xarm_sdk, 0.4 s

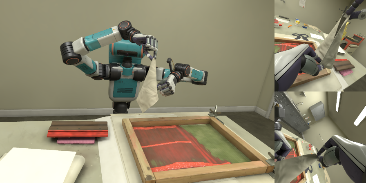R 597 6 345, 64 9 -77, 55 65 53, 0, tips 13 44 121, 18 55 121, 7 33 70, -8 28 64, -17 31 56. L 578 40 177, -8 -85 -53, -100 9 0, 0, tips 11 -41 121, 18 -47 118, 7 -34 73, -8 -29 64, -17 -31 57. Camera 1466 -302 504, -90 26 -34, 24 96 10
right.set_servo_cartesian([597.5, 6.0, 345.2, 145.5, 21.4, 125.8])
right.set_gripper_position(0)
right.move_thumb(12.8, 43.9, 120.5)
right.move_index(17.8, 55.3, 120.8)
right.move_middle(7.0, 33.0, 70.5)
right.move_ring(-7.9, 28.4, 64.2)
right.move_little(-17.0, 31.3, 56.2)
left.set_servo_cartesian([577.6, 40.1, 177.3, 179.6, -58.1, -94.8])
left.set_gripper_position(0)
left.move_thumb(11.0, -41.4, 121.5)
left.move_index(18.5, -46.7, 118.2)
left.move_middle(6.5, -34.4, 72.7)
left.move_ring(-7.6, -28.8, 64.1)
left.move_little(-17.0, -31.1, 56.6)

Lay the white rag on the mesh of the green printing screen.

right.set_servo_cartesian([596.6, 6.6, 345.8, 145.5, 21.5, 125.8])
right.set_gripper_position(5)
right.move_thumb(17.2, 56.8, 115.1)
right.move_index(19.5, 40.6, 115.1)
right.move_middle(7.4, 32.6, 70.3)
right.move_ring(-8.0, 28.3, 63.2)
right.move_little(-16.6, 31.3, 56.8)
left.set_servo_cartesian([576.8, 40.7, 177.9, 179.7, -58.1, -94.8])
left.set_gripper_position(5)
left.move_thumb(22.2, -83.4, 93.0)
left.move_index(26.2, -12.6, 91.5)
left.move_middle(6.5, -32.7, 70.2)
left.move_ring(-7.9, -28.3, 63.0)
left.move_little(-16.6, -31.2, 57.3)
